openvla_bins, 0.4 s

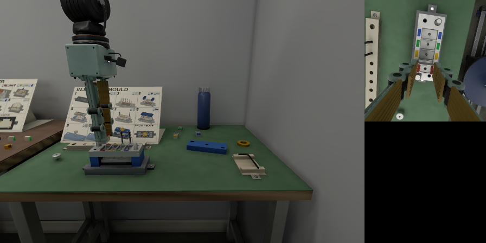R -241 30 549, 1 96 28, 0 28 -96, 33. Base. Camera 1089, -1 -96 -28

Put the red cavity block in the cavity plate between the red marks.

128 140 131 129 128 128 42 128 128 128
